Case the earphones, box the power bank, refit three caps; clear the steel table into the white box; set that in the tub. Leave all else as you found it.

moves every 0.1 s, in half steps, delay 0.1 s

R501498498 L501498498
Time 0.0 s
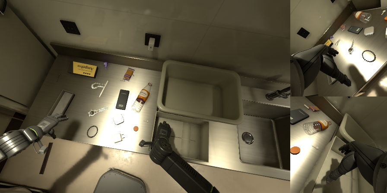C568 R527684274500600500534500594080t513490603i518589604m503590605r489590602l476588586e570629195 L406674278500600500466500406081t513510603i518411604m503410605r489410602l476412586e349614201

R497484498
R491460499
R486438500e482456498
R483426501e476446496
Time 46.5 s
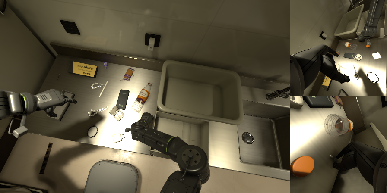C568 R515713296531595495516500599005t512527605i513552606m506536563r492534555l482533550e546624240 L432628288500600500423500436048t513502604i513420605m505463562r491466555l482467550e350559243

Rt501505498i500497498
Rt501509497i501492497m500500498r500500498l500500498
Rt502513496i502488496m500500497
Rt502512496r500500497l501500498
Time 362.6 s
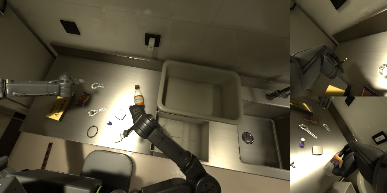C568 R495673293500600500465500594011t514523590i514556591m505536562r491534555l482533550e558643221 L402688347495598521552520417000t515468590i516456592m506463558r492465551l482466546e360609290

L555476453504552505500e496476485
L554476454502552504500e493480486
L556476455502550504500e481496492
L556476455502550504500e477504495
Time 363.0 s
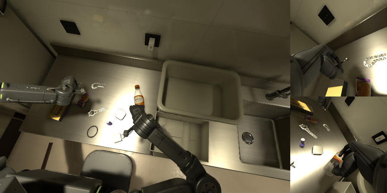C568 R495673293500600500465500594011t514523590i514556591m505536562r491534555l482533550e558643221 L412684340498597524526523406000t515468590i516456592m506463558r492465551l482466546e358605287

L556476455502550504500e476508496
L554476454504550505500t499498499e475514498
L554476454504550505500e479512498
L549478458504546505500e481514499
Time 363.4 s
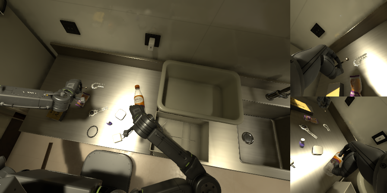C568 R495673293500600500465500594011t514523590i514556591m505536562r491534555l482533550e558643221 L421680334502597525498525403000t514468590i516456592m506463558r492465551l482466546e355606287

L536484471502534504500e486510500
L518490483
hold
hold
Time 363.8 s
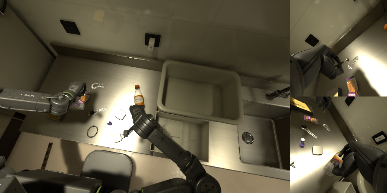C568 R495673293500600500465500594011t514523590i514556591m505536562r491534555l482533550e558643221 L426679330504597526484526405000t514468590i516456592m506463558r492465551l482466546e353607287

hold
B500499500
B500493500
B500481500
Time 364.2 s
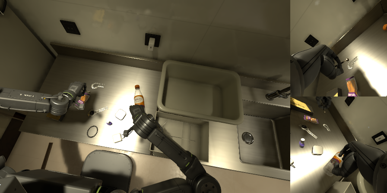C568 R496673293500600500465500594011t514523590i514556591m505536562r491534555l482533550e560643221 L426679330504597526484526405000t514468590i516456592m506463558r492465551l482466546e354608286

B500468500
B500457500
B500448500
B500443500
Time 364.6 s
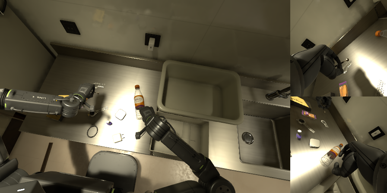C568 R510673291500600500465500594011t514523590i514556591m505536562r491534555l482533550e571643219 L441678327504597526484526405000t514468590i516456592m506463558r492465551l482466546e366608284

B500443500
B500446500
B500451500
B500460500
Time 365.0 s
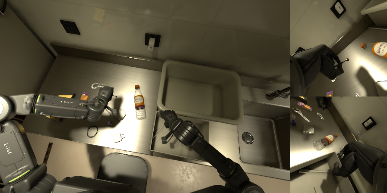C568 R538673286499600500465500594011t514523590i514556591m505536562r491534555l482533550e600643214 L468678323504597526484526405000t514468590i516456592m506463558r492465551l482466546e395608279

B500472500
B500485500
hold
hold
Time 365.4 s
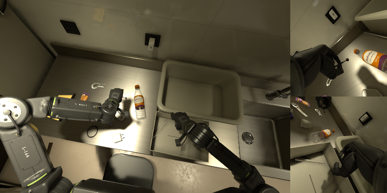C568 R546673285499600500465500594011t514523590i514556591m505536562r491534555l482533550e608643214 L476678322504597526484526405000t514468590i516456592m506463558r492465551l482466546e402608278

hold
hold
L505498496500500500500
hold
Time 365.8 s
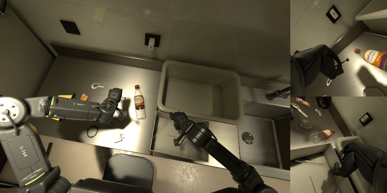C568 R545673285499600500465500594011t514523590i514556591m505536562r491534555l482533550e608643213 L476678322504597526484526405000t514468590i516456592m506463558r492465551l482466546e403608278

hold
hold
hold
hold
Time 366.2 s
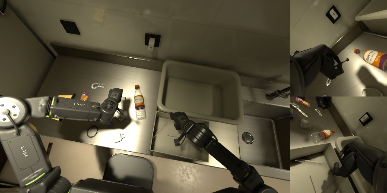C568 R545673285500600500465500594011t514523590i514556591m505536562r491534555l482533550e608643213 L476678322504597525484526405000t514468590i516456592m506463558r492465551l482466546e403608278

L497476476499510502500
L497452450498522503500
L505426417494536506500
L517414391493548507500e459444439
L541424373492554509500e483442446
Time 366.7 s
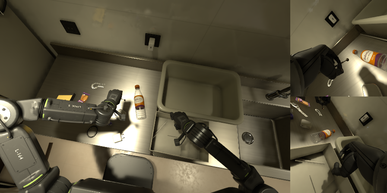C568 R545673285499600500465500594011t514523590i514556591m505536562r491534555l482533550e608643213 L476671313505597523471524407000t514468590i516456592m506463558r492465551l482466546e397602272

L565444366492556509500e514446464
L589478369492556509500e552456491
L607506379490556508500e584468515
L621534390489556509500e609486534
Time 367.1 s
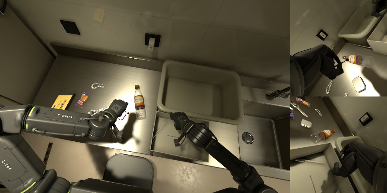C568 R545673285500600500465500594011t514523590i514556591m505536562r491534555l482533550e608643213 L487663293506598518444518419000t514468590i516456592m506463558r492465551l482466546e403594268

L627554402490556508500e629504545
L629570410490556508500e637524550
L631580419490556508500e643540549
L628588426491554506500e643554545
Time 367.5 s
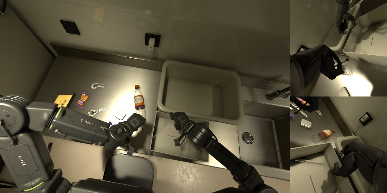C568 R545673285500600500465500594011t514523590i514556591m505536562r491534555l482533550e608643213 L507671278505599511421511439000t514468590i516456592m506463558r492465551l482466546e424596275

L627596431491554506500e640566538
L624602436491554506500e640576528
L622606439491554506500e627604529
L616608445491554506500e609630531
